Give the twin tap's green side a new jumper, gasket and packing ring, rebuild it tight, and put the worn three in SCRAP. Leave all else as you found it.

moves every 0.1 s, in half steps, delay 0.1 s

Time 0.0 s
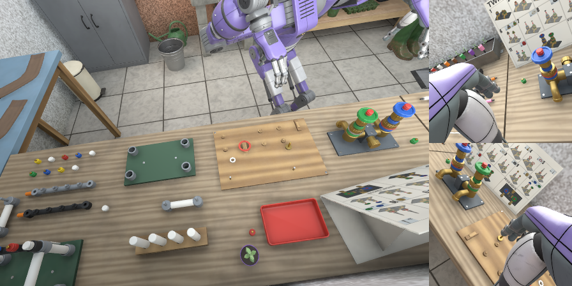C558 R539621392500600500552500414096t515488623i521606624m504606625r487607622e489624451 L641612400500600500448500586096t515512623i521394624m504394625r487393622e690576464

hold
R500496500 L500496500e502504496
R500484500e505500487 L500484500e501510487
R500470500e507494477 L499468502e500508485
R500458500e509484473 L500456500e497500486
R499446502500500500500e509470473 L499446502498500499500e493492486
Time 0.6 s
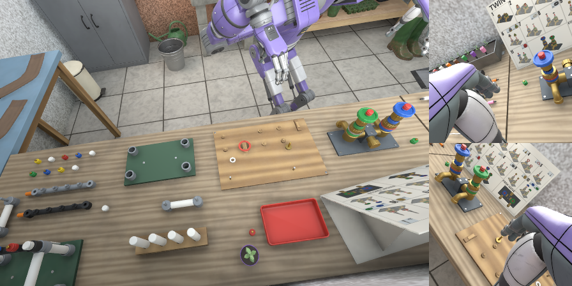C558 R539617392500600500552500415096t515488623i521606624m504606625r487607622e490623449 L641607400500600500448500586096t515512623i521394624m504394625r487393622e690577463

R499444502e507466477 L497446501e492484488
R500448500e505462483 L500448500e492478493
R500456500e504464491 L501456498e493476495
R500456500500500500500e504464491 L500456500e493474495
R500454500e504462491 L497454501e491472496
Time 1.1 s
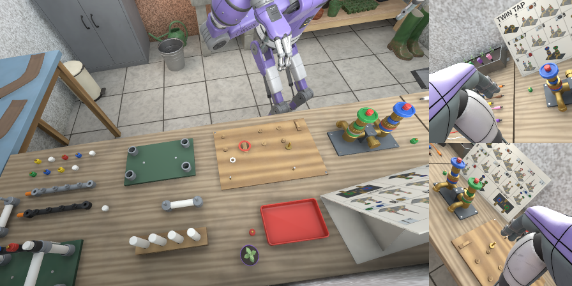C558 R539604393500600500552500415096t515488623i521606624m504606625r487607622e491615443 L641594400500600499448501586096t515512623i521394624m504394625r487393622e689573460

R500454500e504462491 L500454500e493474497
R500454500e503462493 L500456500e493474497
R501452498e503460493 L500454500e491474496
R501456498e505460493 L500456500e489478495
R500464500e503466497 L501466498e491484496
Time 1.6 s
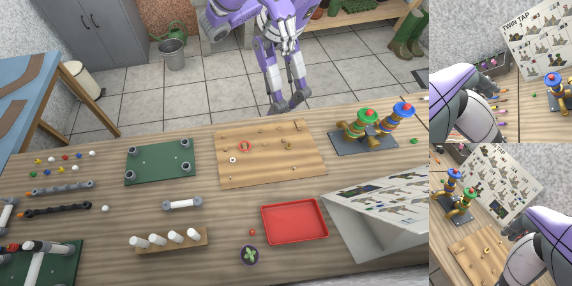C558 R539592393501600500552499415096t515488623i521606624m504606625r487607622e492604441 L641582400500600499448501586096t515512623i521394624m504394625r487393622e686566459

R502482501e505482498 L501484498502500501500e491500494
R501496498502500501500e506496496 L501498498e492514493
R501500498e504502495 L501502498
hold
hold
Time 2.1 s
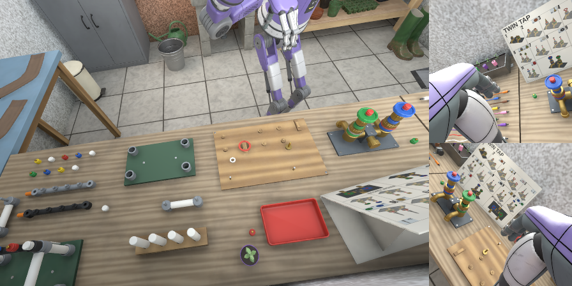C558 R539589392500600501552500415096t515488623i521606624m504606625r487607622e494600440 L641579400500600500448500586096t515512623i521394624m504394625r487393622e684566458

hold
hold
B500498499
B501495498
B502492496
B503489494
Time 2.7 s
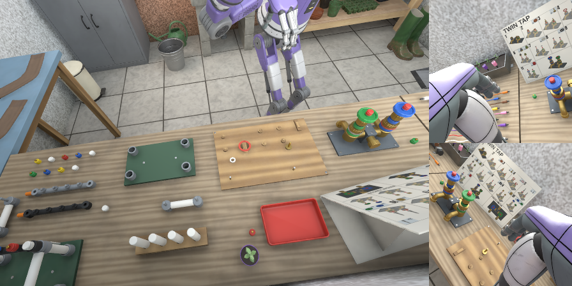C558 R538588392500600500552500414096t515488623i521606624m504606625r487607622e493600440 L641579400500600500449500586096t515512623i521394624m504394625r487393622e684566457

B503486493
B503483492
B504480490
B505477489
B506475488
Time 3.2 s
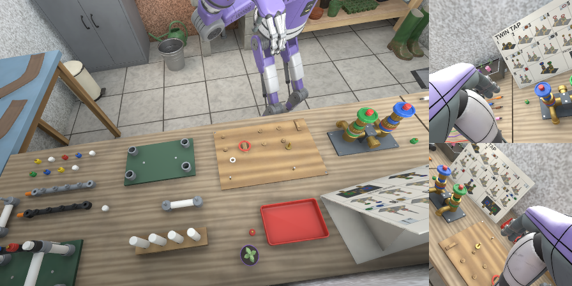C558 R530588389500600500549500413096t515488623i521606624m504606625r487607622e485600437 L632579393500600500451500587096t515512623i521394624m504394625r487393622e677566450

B506472487
B506470485
B506468484
B507466483
B507464482
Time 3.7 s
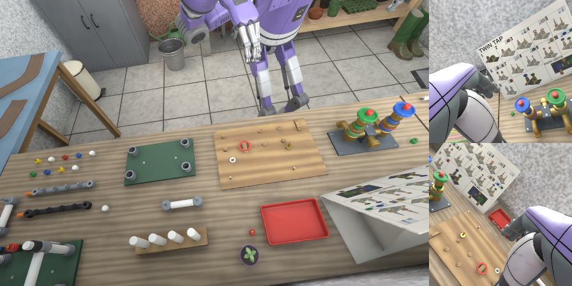C558 R513588382500600500545500411096t515488623i521606624m504606625r487607622e471600433 L615579381500600500455500589096t515512623i521394624m504394625r487393622e663566436

B507463481
B508462481
B508460481
B508459480
B508458480
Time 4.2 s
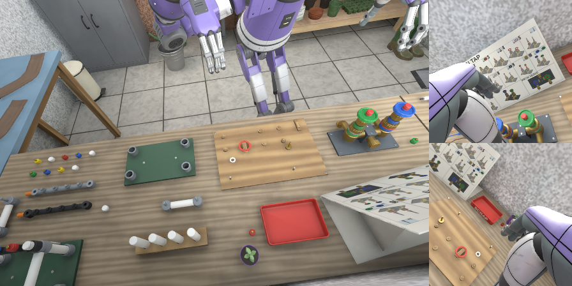C558 R490588375500600500539500408096t515488623i521606624m504606625r487607622e451600428 L592579368500600500461500592096t515512623i521394624m504394625r487393622e643566419

B509458479
B509457479
B509458479
B508459480
B508459479
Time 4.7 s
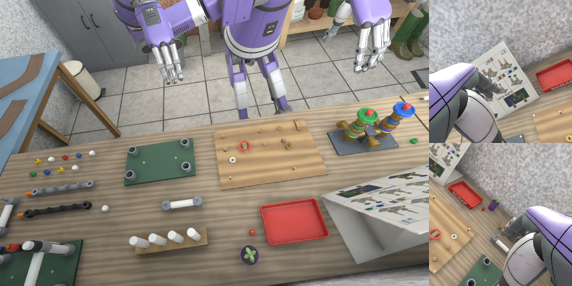C558 R463588368500600500532500405096t515488623i521606624m504606625r487607622e429600424 L564579353500600500468500595096t515512623i521394624m504394625r487393622e619566401

B508459480
B508459480
B508460481
B508462481
B507464482
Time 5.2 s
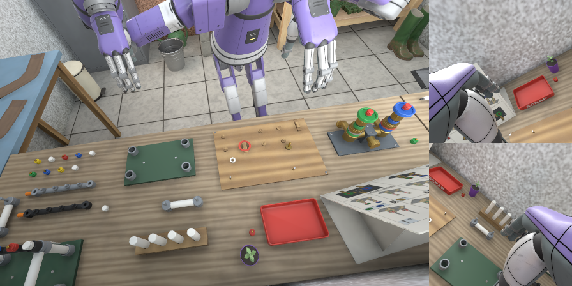C558 R437588364501600500525500403096t515488623i521606624m504606625r487607622e407600422 L537579342500600500475500597096t515512623i521394624m504394625r487393622e595566385

B507466483
B506468484
B506469485
B506472486
B506474487
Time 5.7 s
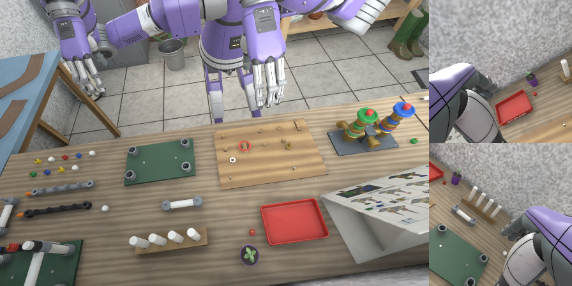C558 R415588362500600500519500402096t515488623i521606624m504606625r487607622e389600422 L514579334500600500481500598096t515512623i521394624m504394625r487393622e574566374

B505477489
B504480490
B504483492
B503485493
B502488494
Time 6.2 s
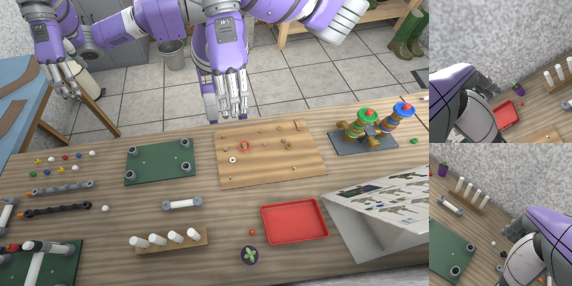C558 R401588361501600500516500401096t515488623i521606624m504606625r487607622e377600422 L498579329500600500485500599096t515512623i521394624m504394625r487393622e560566367

B502491495
B502494497
hold
hold
hold
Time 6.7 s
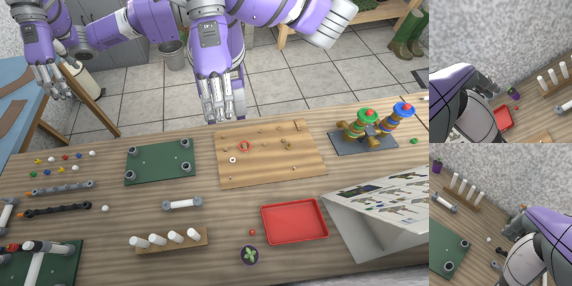C558 R395588361501600500514500401096t515488623i521606624m504606625r487607622e372600422 L492579328500600500486500599096t515512623i521394624m504394625r487393622e555566364

hold
hold
hold
hold
hold
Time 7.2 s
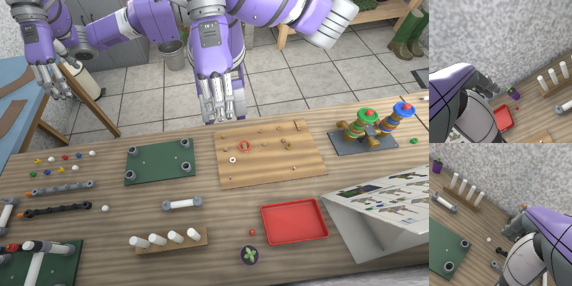C558 R396588361500600500514500401096t515488623i521606624m504606625r487607622e372600422 L493579328500600500486500599096t515512623i521394624m504394625r487393622e555566364

Lm500501500
Li498500500m500512501r500507501
Li496500500m500543488r500533498
Li495500500m501557464r502561474
Lm502542455r502553453
Li498500500m502518467r504527451
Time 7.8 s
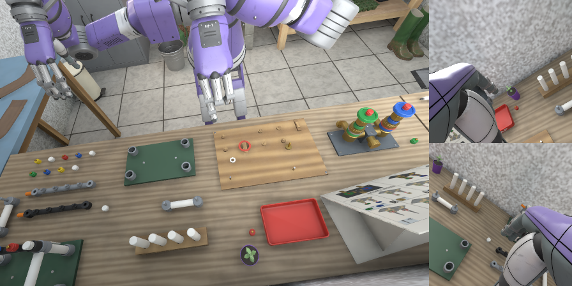C558 R396588361500600500514500401096t515488623i521606624m504606625r487607622e372600422 L493579328500600500486500599076t515512623i517395624m505448601r487446607e555566364

Lr501506475
Lm500502493
Lm500500496r500500496
L510502502t500495501i500505501r500500496
L528508505t500490502i500510502e534494507
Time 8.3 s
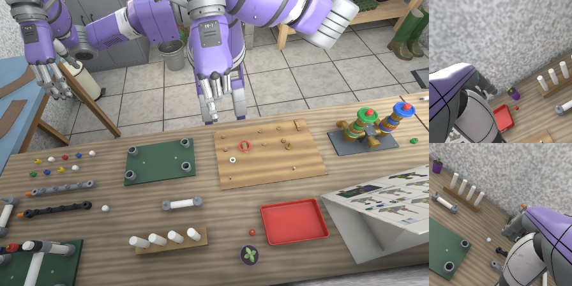C558 R396588361500600500514500401096t515488623i521606624m504606625r487607622e372600422 L493579328500600500486500599071t515512623i515395624m506457575r490460568e555566364

L556516510500502500500t500488501i500511501e569488517
L585524515500504500500t500489499i500513495e603480533
L602532520500506500500t500490494i500511491e623484548
L612532522t499489487i500512484e627476565
L614536523502504501500t501489484i501511487e622494571
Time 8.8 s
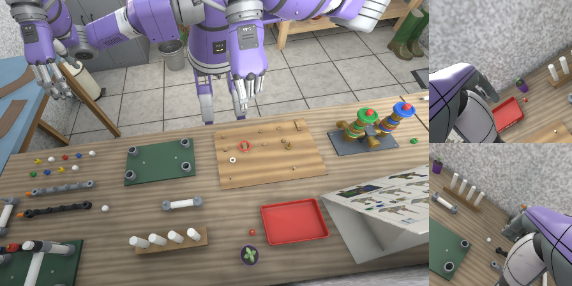C558 R396588361500600500514500401096t515488623i521606624m504606625r487607622e373600423 L511585331500600499489501599042t515493621i515416618m506456575r490460567e575563371

L612530522502504501500t501490488i501510492e610510575
L614536523502506501500t501488494i501509498e602534578
L610534521t500497498i500501499m500500499r500500499e587538579
L615534521501504498500t501489496i502509496m500500497r500500498e583540588
L615534521501506498500t500499500i500502500m500500499r500499500e572546592
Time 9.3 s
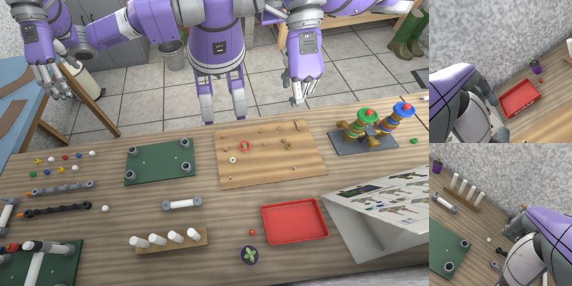C558 R396588361501600500514500401096t515488623i521606624m504606625r487607622e372600422 L540593337499600500493500600021t516479607i517429607m506456574r490460566e602567390

L612534522500506500500t500499500m500500501r500500501
L610534521500504500500t500501501i500500502r500500501
L613538520500504500500t501491497i502510496m500500499r500500498
L612534522500504500500t500499500i500500501m500500501r500500499
L610534521500504500500t500501501i499497501m500500501r500500501
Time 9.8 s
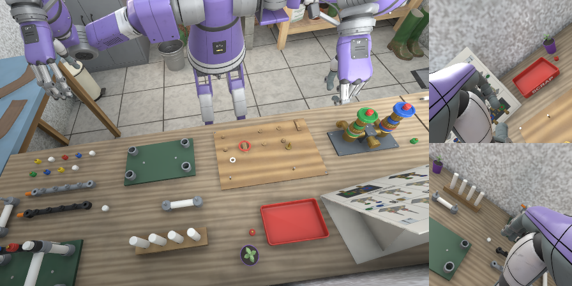C558 R396588361501600500514500401096t515488623i521606624m504606625r487607622e373600423 L569602343500600500498500600009t517471605i518437605m506456573r490460565e618577416

L612534522501504498500m500500501r500500501
L610534521501504498500
L610534521500504500500i500499500
L605532519500504500500
L596528518500504500500
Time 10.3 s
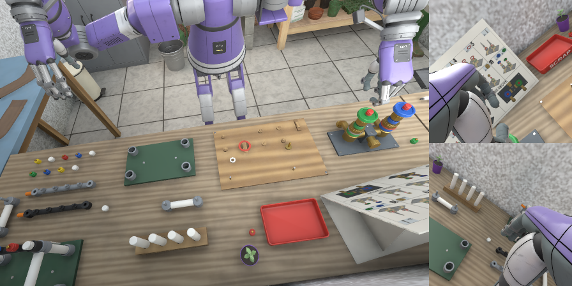C558 R396588361501600500514500401096t515488623i521606624m504606625r487607622e372600423 L597611348500600500501500600015t517474606i517432608m506456575r490460566e622579440

L575528513500504500500
L548534509
L522530505
hold
hold
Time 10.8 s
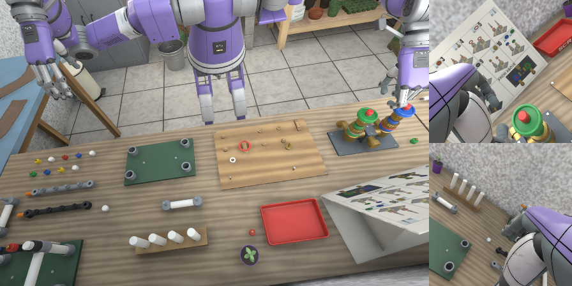C558 R396588361500600500514500401096t515488623i521606624m504606625r487607622e372600423 L611619351499600500504500600015t517474606i517431608m506456575r490460566e621578449

hold
hold
L485518494500502500500
L472536489
L470548488501502498500
L482544491
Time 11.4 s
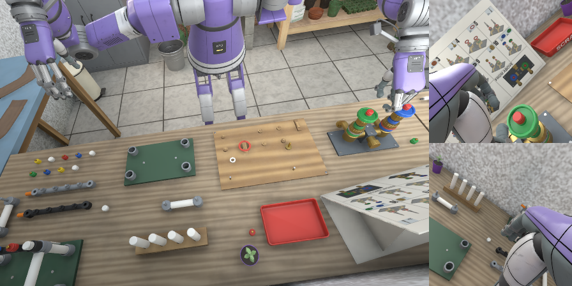C558 R396588361500600500514500401096t515488623i521606624m504606625r487607622e372600423 L608622350500600500504500600015t517474606i517431608m506456575r490460566e621578448

L493530497
hold
L500500500
hold
hold
L500504500
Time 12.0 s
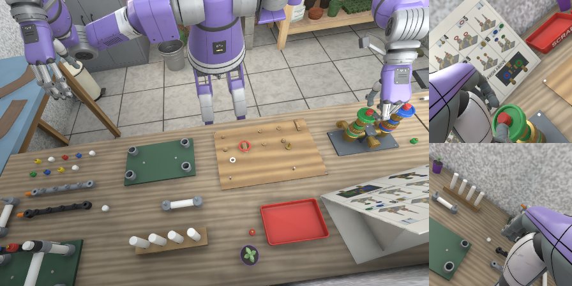C558 R396588361500600500514500401096t515488623i521606624m504606625r487607622e372600423 L606628349501600500505500600015t517474606i517431608m506456575r490460566e622579446

L500510500
L500514500
L500512500
L500512500
L500512500
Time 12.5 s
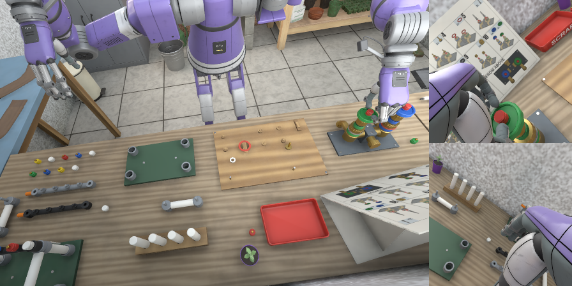C558 R396588361500600500514500401096t515488623i521606624m504606625r487607622e372600423 L606631349500600500505500600015t517474606i517431608m506456575r490460566e622579446

L500512500
L500512500
L500500500
hold
hold
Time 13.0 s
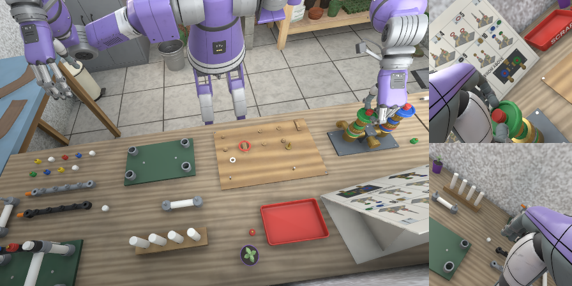C558 R396588361500600500514500401096t515488623i521606624m504606625r487607622e372600423 L606632349501600500505500600015t517474606i517432607m506456575r490460566e622580446

hold
L499500502
hold
hold
hold
L499498502
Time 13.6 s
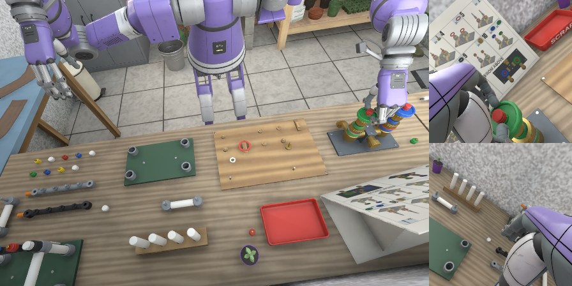C558 R396588361500600500514500401096t515488623i521606624m504606625r487607622e372600423 L606632349501600500505500600015t517474606i517431607m506456575r490460566e622580446

L498494504
hold
hold
hold
Lt500497500i500503500
Lt501495500i501505500
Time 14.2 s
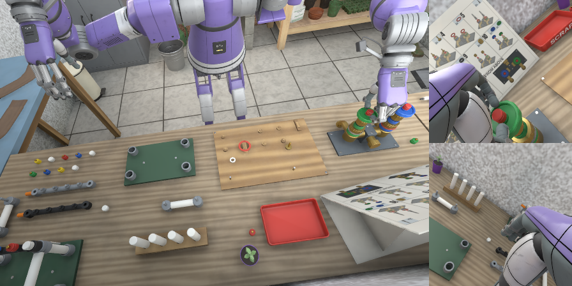C558 R396588361500600500514500401096t515488623i521606624m504606625r487607622e372600423 L606631349501600500505500600015t517474606i517432608m506456575r490460566e622579447

hold
Li500505500
Li500505500
Lt500499500i501505500
Lt500498500i501505500
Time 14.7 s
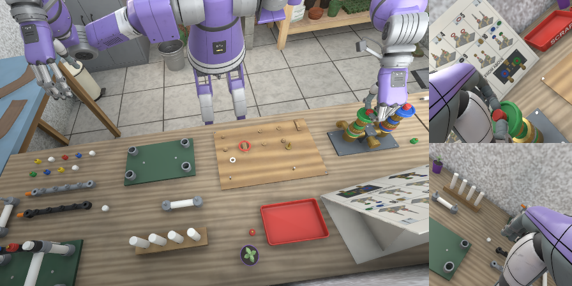C558 R396588361500600500514500401096t515488623i521606624m504606625r487607622e372600423 L606631349501600500505500600006t518469606i518439608m506457574r490460566e622579447

Li500499500
Lt501494497i501506496m500500498r500500499
Lt501488493i502513492m500500497r500500497
Lt502483490i504518489m500500497
L502494501499500502500m500500497r500500497
L502488501t501483491i504518489m500500497r500500497
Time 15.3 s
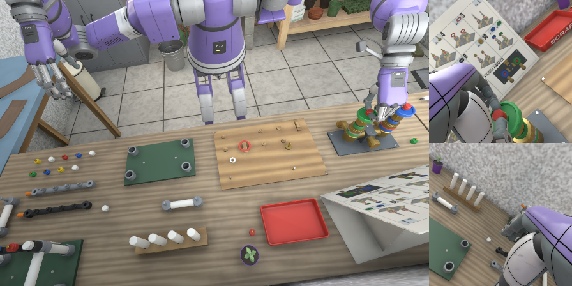C558 R396588361500600500514500401096t515488623i521606624m504606625r487607622e372600423 L606631349500600500505500600004t518467606i518440608m506456571r490460563e622579447

L502484501m500500497
L500482500m500500497r500500497
L500478500
L500474500i504519487m500500497r500499497
L499484502
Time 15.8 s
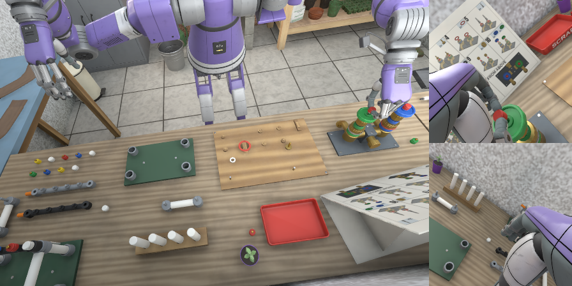C558 R396588361500600500514500401096t515488623i521606624m504606625r487607622e372600423 L606627349500600499505501600003t518467607i518440609m506456567r490460559e622579447

L500488500m500500497r500499498
hold
hold
Lm500499499r500499499
L500500500
L498496499t501485491i503517488m500499499r500499499
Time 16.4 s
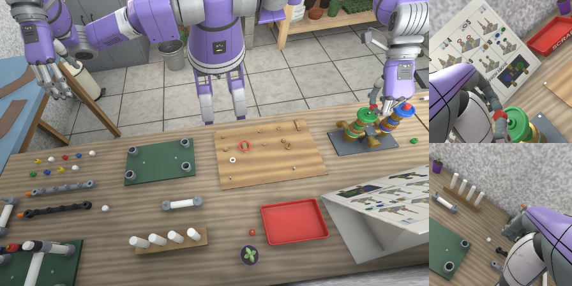C558 R396588361500600500514500401096t515488623i521606624m504606625r487607622e372600423 L606625350500600500505500600004t518467607i519440609m506456563r490458556e622579447

L496480498t501488494i502514491
L488468493t501490495i502512492
L466488482t500492496i500511493
L442522468t501493496i499509494
L429554462t501494497i501509495
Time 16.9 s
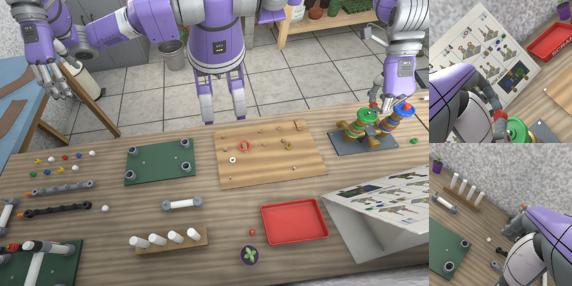C558 R396588361500600500514500401096t515488623i521606624m504606625r487607622e372600423 L601622347500600500505500600004t518467606i518441608m506455562r490457555e622579445

L428568460i502508495
L427574462t500495498i501508496
L427574462i501507496
L425576461
L427576462e479540429
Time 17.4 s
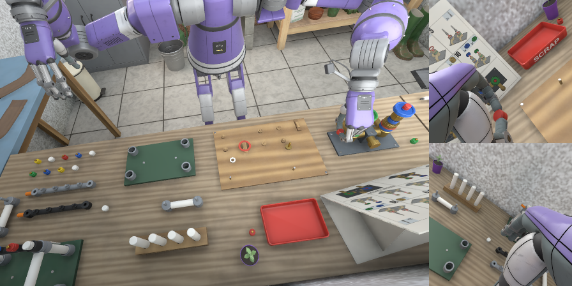C558 R396588361500600500514500401096t515488623i521606624m504606625r487607622e372600423 L583640337500600500505500600004t518467607i518441608m506455562r490457555e621587429

L427576462t500495498e475540429
L429574462e470542431
L438566466
L452554474t501496498
L470548483
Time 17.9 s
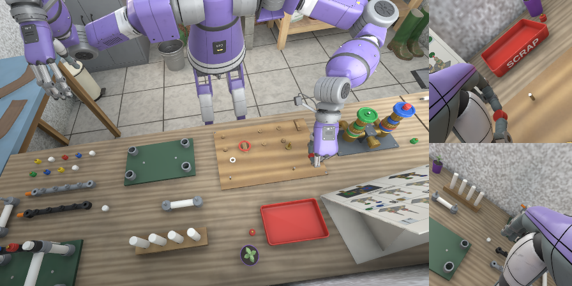C558 R396588361500600500514500401096t515488623i521606624m504606625r487607622e373600423 L565658327500600500505500600004t518468607i518441608m506455562r490457555e614597412

L483542493
L493536497
L500526500
L500514500
hold
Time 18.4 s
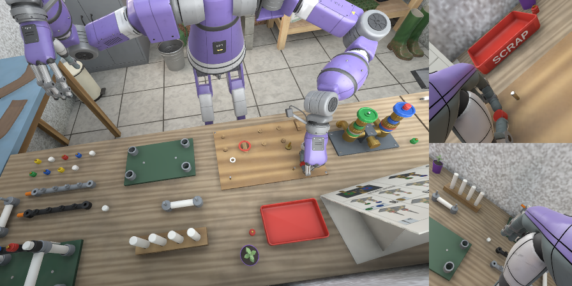C558 R396588361500600500514500401096t515488623i521606624m504606625r487607622e373600423 L562667326500600500505500600005t519468607i518441608m506455562r490457555e611603408

L500500500
hold
Lt500497498i501505497
Lt500499499i500502499
Lt500501500i500499500
Lt500502500i500499500
Lt500503500i500498500
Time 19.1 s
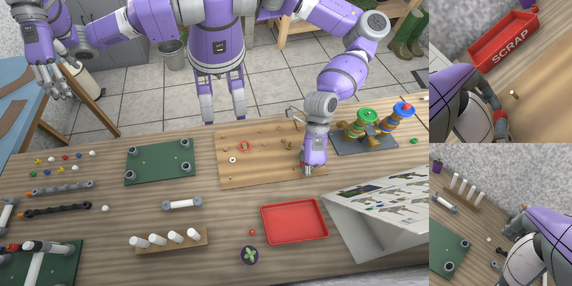C558 R396588361500600500514500401096t515488623i521606624m504606625r487607622e373600423 L562667326500600500505500600005t519468606i518440608m506455562r490457555e611603408

Lt500503500
Lt499505500i499494499m500501502r500501502
Lt499503500m500501506r500501505
Lt499501500m500502507r500503506
Lm500501507r500502506
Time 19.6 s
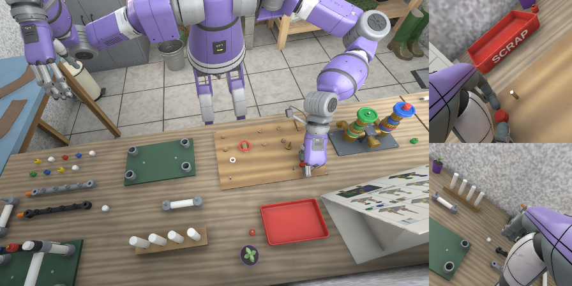C558 R396588361500600500514500401096t515488623i521606624m504606625r487607622e373600423 L562667326500600500505500600014t518474606i517434608m506456565r490458558e611603408

L500498500m500500506r500501505
L500482500r500500504
L500464500
L500454500
L500460500
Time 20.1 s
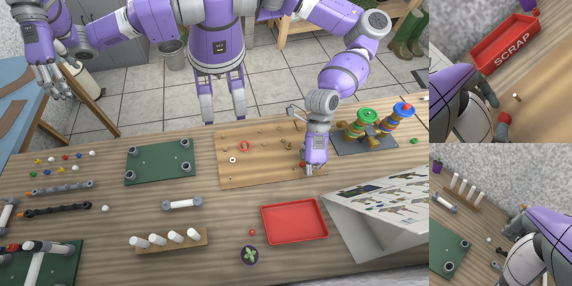C558 R396588361500600500514500401096t515488623i521606624m504606625r487607622e373600423 L562664326500600500505500600013t518473607i517433608m506457574r490460565e611602408

L500474500
hold
hold
hold
Lt500501501i500499502m500500501
Lt500506509i500491511m499499512
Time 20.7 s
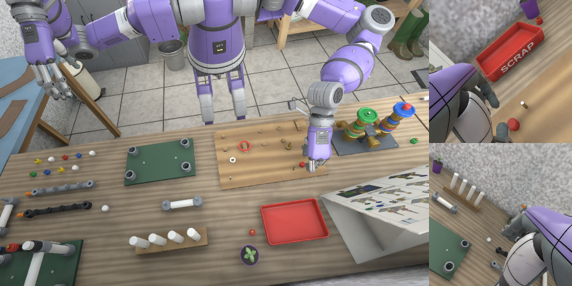C558 R396588361500600500514500401096t515488623i521606624m504606625r487607622e373600423 L562658326500600500505500600014t518473607i517433608m506457574r490460566e612600408

Lt500520516i500477517m498485535
Lt499531515i505468513m499463546
Lt500531507i506477505m501443535
Lt498519500i506490500m502460515
Li503495499m501473502
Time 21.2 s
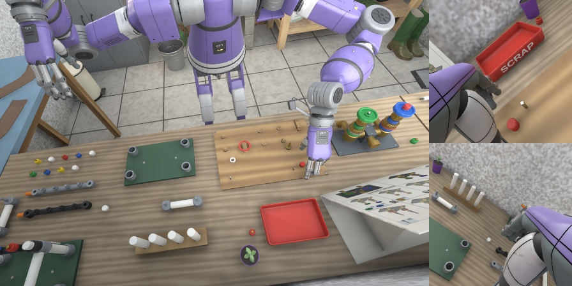C558 R396588361500600500514500401096t515488623i521606624m504606625r487607622e373600423 L562658326500600500505500600089t517508624i522398625m506411626r490460566e612600408

hold
hold
hold
L506486502t499490501i500505501m500506500
L515470506t499485501i500511501m500512500
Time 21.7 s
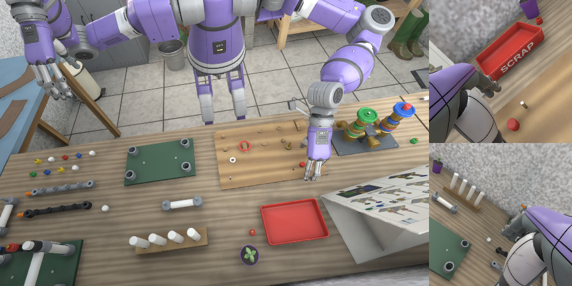C558 R396588361500600500514500401096t515488623i521606624m504606625r487607622e373600423 L562658326500600500505500600096t516512623i524394624m506394625r490460566e612600408

L531454515t500486501i500513501m500512500
L546448525t500489500i500511500m500512500
L560440533t500494500i500504500m500505500
L568434539i500504500m500505500
L572430540t500498500i500499500m500501500
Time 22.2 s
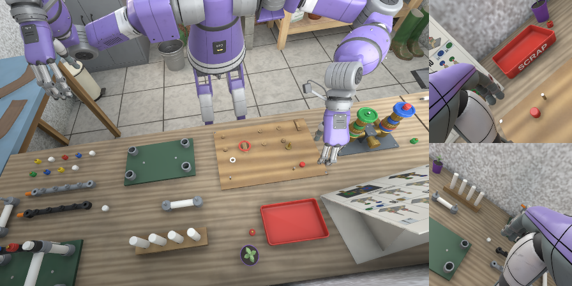C558 R396588361500600500514500401096t515488623i521606624m504606625r487607622e373600423 L573646332500600499505501600067t515493624i524410626m506410625r490460566e617594417

L577428540t500494500i500502500m500502500r500500499
L577428540t499500500m500502500r500500501
L575428539t500499500i500501500r500500501
L574430541t500503500i500502500
L572438540
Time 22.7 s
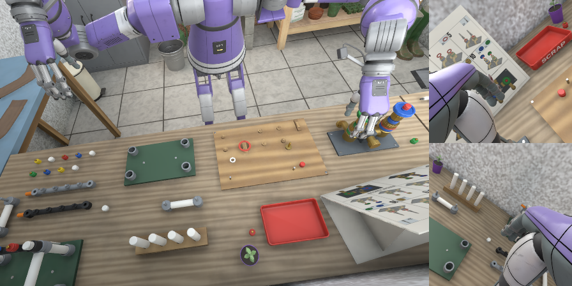C558 R396588361500600500514500401096t515488623i521606624m504606625r487607622e373600423 L592627342500600499505501600062t515490624i524412626m506414626r490460566e622583435

L567466536
L557502530
L536530519
L514542508
L502540501
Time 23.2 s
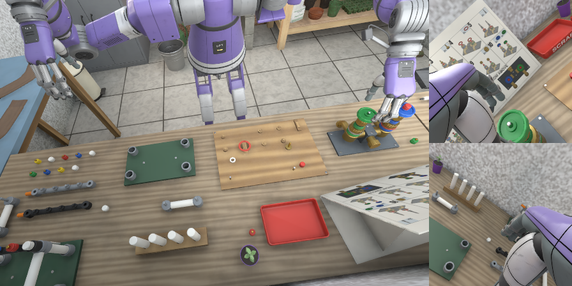C558 R396588361500600500514500401096t515488623i521606624m504606625r487607622e373600423 L605624350500600500505500600063t515492624i524414626m506414626r490460566e622578447

L498530499
L498516499
hold
L500500500
hold
Lt500498500i500502500m500503500
Lt500492500i500508500m500509500
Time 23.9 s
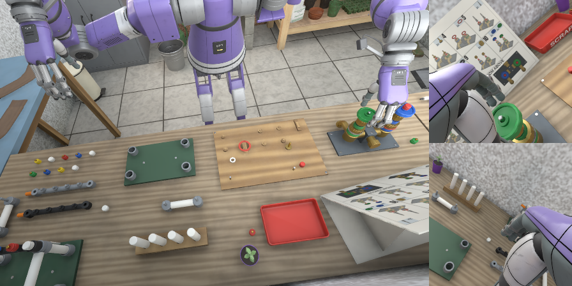C558 R396588361500600500514500401096t515488623i521606624m504606625r487607622e373600423 L605630350500600500505500600063t515492624i524414626m506414626r490460566e622579447

Lt500489500i500511500m500511500
Lt500496500i500501500m500502500r500500499
Lt501492499i500502499m500503499r500500497
Lt501487498i499504499m500505498
L500498500i499506499m500506498r500500497
